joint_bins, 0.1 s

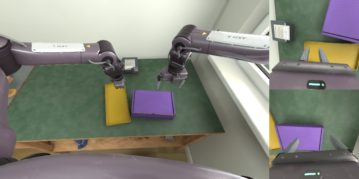R joints 102 28 -113 87 -74 11 140, 531 -139 161, 0 0 -100, 16 -99 0, 110. L joints 95 35 -110 100 -60 -15 71, 547 116 133, 34 -8 -94, -93 -16 -32, 32. Torso joints 790. Base. Head 6 54. Camera 130 8 670, 58 6 -82, 10 -100 0

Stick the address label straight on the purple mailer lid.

128 128 128 128 128 128 128 255 128 133 127 132 139 118 120 74 128 128 128 128 128 128
